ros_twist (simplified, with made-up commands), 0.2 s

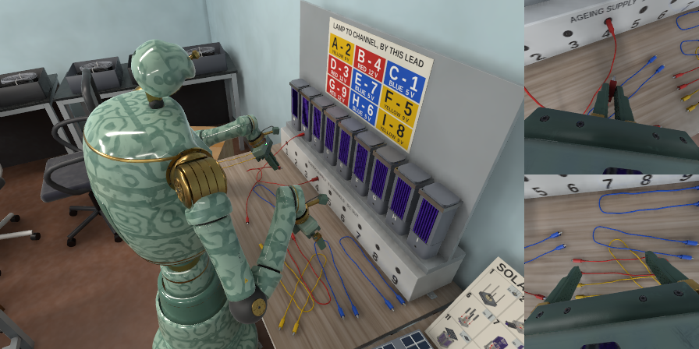R 360 -273 152, 37 1 -93, 0 -100 -1, 110. L 471 95 149, 36 -36 -86, -70 -72 2, 11. Base. Camera -108 -829 981, 38 68 -63, 85 -53 -6

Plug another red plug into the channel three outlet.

right_twist: {linear: {x: 0.000, y: 0.000, z: 0.000}, angular: {x: 0.00, y: 0.00, z: 0.00}}
right_gripper: {position: 0.110}
left_twist: {linear: {x: 0.201, y: 0.037, z: -0.077}, angular: {x: 0.00, y: 0.01, z: 1.31}}
left_gripper: {position: 0.000}
cmd_vel: {linear: {x: 0.000, y: 0.000}, angular: {z: 0.00}}
